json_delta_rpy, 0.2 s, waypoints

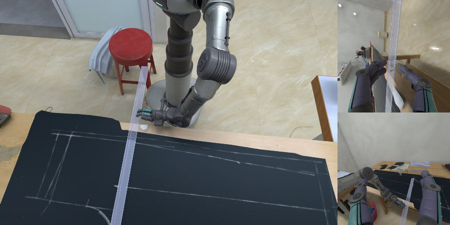R 292 62 396, 34 94 -7, 94 -34 -3, 83, tips 0 -50 96, 8 49 97, -8 49 97. L 375 220 7, 56 -72 -42, -29 30 -91, 21, tips 0 16 96, 8 -17 97, -8 -17 97. Camera 527 584 769, -28 -36 -89, -78 63 -1

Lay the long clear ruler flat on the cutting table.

{"left": {"position": {"x": 6.9, "y": -7.3, "z": -2.3}, "grip": 0.14, "thumb": {"thumb_x": 0.0, "thumb_y": -6.0, "thumb_z": 0.0}, "index": {"index_x": 0.0, "index_y": 5.0, "index_z": 0.0}, "middle": {"middle_x": 0.0, "middle_y": 5.0, "middle_z": 0.0}}}
